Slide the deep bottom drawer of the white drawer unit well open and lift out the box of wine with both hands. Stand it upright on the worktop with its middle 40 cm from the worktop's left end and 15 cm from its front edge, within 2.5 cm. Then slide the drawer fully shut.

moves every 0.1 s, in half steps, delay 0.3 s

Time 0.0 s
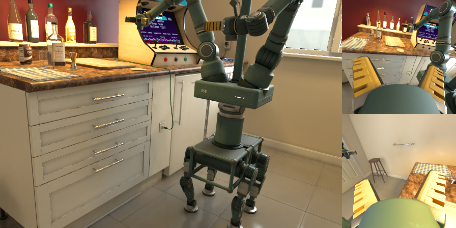C516 R447484667483507402401495516087e523439686 L543491542433507574574497567087e628447558

hold
R500506500 L500506500
R500520500e500518500 L500520500e500518500
R500536500e500536500 L500536500e500536500
R500544500e500544500 L500544500e500544500
R500538500e503540499 L500538500e502540501
R500526500e503532499 L500526500e501532503
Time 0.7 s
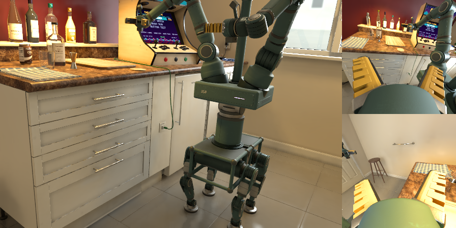C516 R447487667483507402401495516087e522440686 L543494542433507574574497567087e628449558

hold
hold
hold
hold
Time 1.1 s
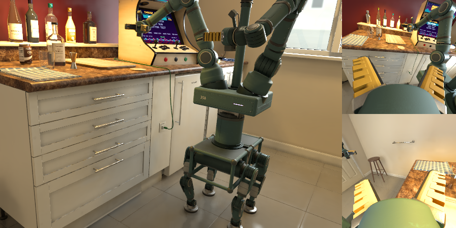C516 R447494667483507402401495516087e523449686 L543501542433507574574497567087e628457558

hold
R499508478504496505500
R498514452507490511500
R498524425510484518500
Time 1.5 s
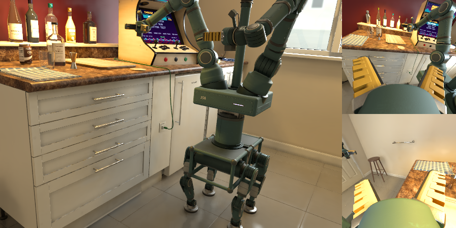C516 R447494667483507402401495516087e523449686 L543501542433507574574497567087e628457558

R500532407513478522500
R505538398515476525500
R508540400514478527500
R511544399514478527500
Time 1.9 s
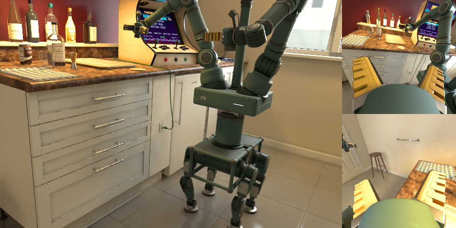C516 R447498655491512401401484507087e522449685 L543501542433507574574497567087e628457558

R513548400516478528500
R515550409513480529500
R517554412513480529500
R519560413515480530500
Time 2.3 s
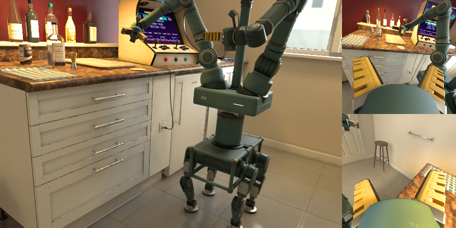C516 R448507633505522403407466487087e518450683 L543501542433507574574497567087e628457558

R519562413515480530500
R520566419515480530500
R520572423514480532500
R519574432514482532500
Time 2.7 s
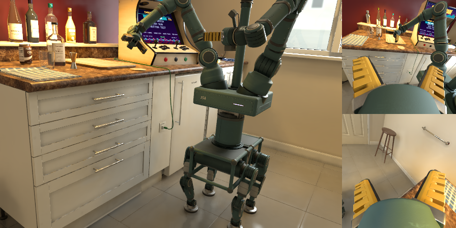C516 R452519614514533407420449470087e512453680 L543501542433507574574497567087e628457558

R520580435515482530500
R518584439517482531500
R517586445517484531500
R515590451517484531500e456536472
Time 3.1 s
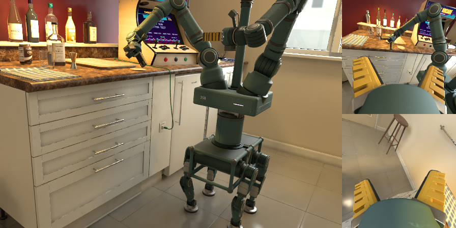C516 R456535598518546413439436453087e504457676 L543501542433507574574497567087e628457558

R514592457518484529500
R513598463518484529500
R513600466518482529500
R511600474520484528500
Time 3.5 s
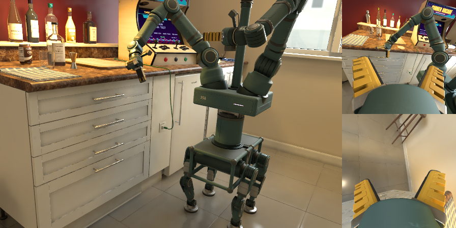C516 R460554586517560422461431439087e494464669 L543501542433507574574497567087e628457558

R508602479522484529500
R505598487520484528500
R502600492520484528460
R501600498521484527460
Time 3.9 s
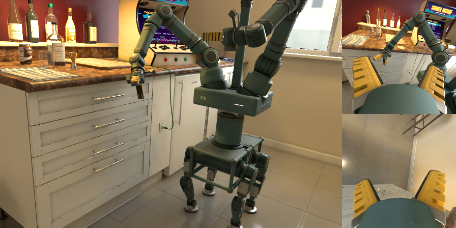C516 R462575579512573433484435426087e485474661 L543501542433507574574497567087e628457558

R503602499523484528460
R500598504523484528460
R497596510524484526460
R496592514524484526477
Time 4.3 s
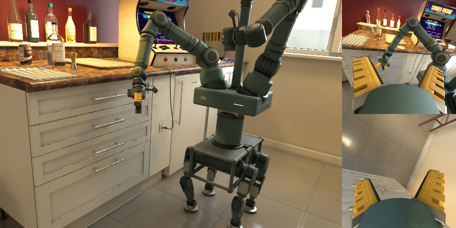C516 R463597578503584446506446416079e479485650 L543501542433507574574497567087e628457558

R495590516524482526500
R493588519524482526500
R490582520524484526500
R491580523525484524500
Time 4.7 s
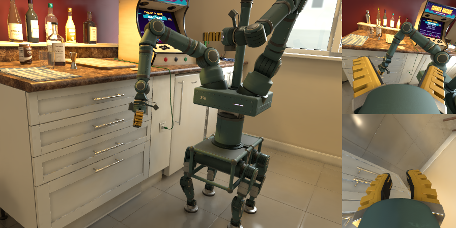C516 R462617580492592461526465410029e476496638 L543501542433507574574497567087e628457558

R489576522525482524500
R488570523525482524500
R487568525525482524500
R487564525525482524500e529562440
